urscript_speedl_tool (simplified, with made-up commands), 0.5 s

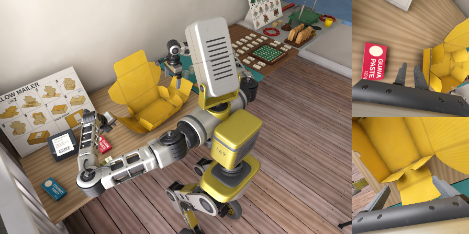R -29 842 1088, -5 100 1, -53 -3 85, 110. L -328 899 801, 12 83 55, 74 -44 51, 20. Base. Camera 1773, -1 72 69, 100 1 0

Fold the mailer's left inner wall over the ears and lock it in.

right: speedl(in_tool([0.024, 0.002, 0.034, 0.07, -0.05, -0.33]), a=5)
right: rq_move(0)
left: speedl(in_tool([0.000, 0.000, 0.000, 0.00, 0.00, 0.00]), a=5)
left: rq_move(209)
set_base([0.000, 0.000, 0.000])
